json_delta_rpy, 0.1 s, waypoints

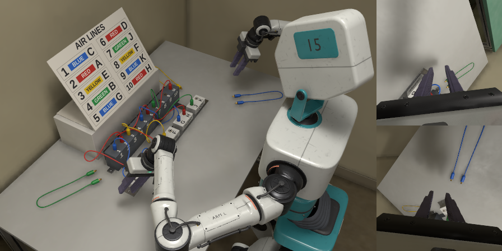R 455 -395 156, 34 0 -94, -67 70 -25, 36. L 519 324 97, 44 26 -86, 49 73 48, 35. Base. Camera -19 857 1173, 34 -60 -72, -87 -50 1

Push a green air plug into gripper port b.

{"right": {"position": {"x": 0.1, "y": 0.0, "z": 0.1}, "rotation": {"roll": 0.2, "pitch": -0.2, "yaw": -0.3}}, "left": {"position": {"x": 71.3, "y": -5.6, "z": -5.8}, "rotation": {"roll": -16.4, "pitch": -2.7, "yaw": 44.4}}, "base": {"forward": -0.2, "left": 0.1, "turn_left": 0.0}}
